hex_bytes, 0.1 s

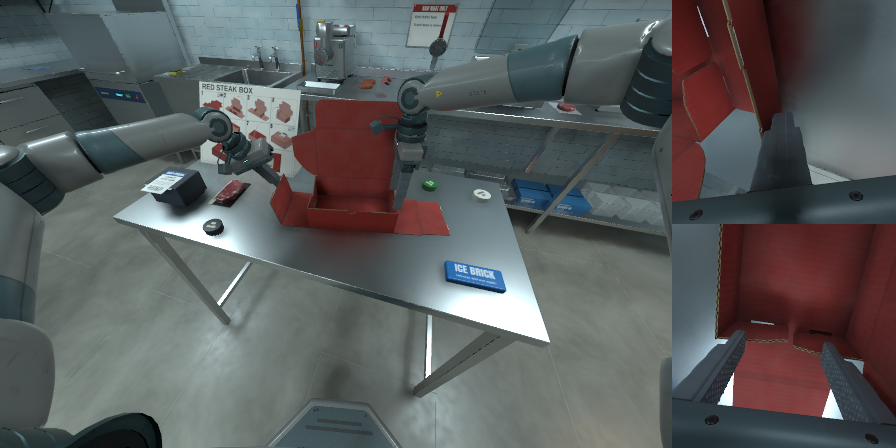R 175 399 521, -1 100 -3, 8 3 100, 84. L -179 429 611, 43 86 27, -90 43 8, 0. Base. Head 4 45. Camera 485, 0 71 71, 100 0 0

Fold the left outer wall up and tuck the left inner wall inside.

7FC7FE8008008008005798007677D783674A7DAFF2800800800800800
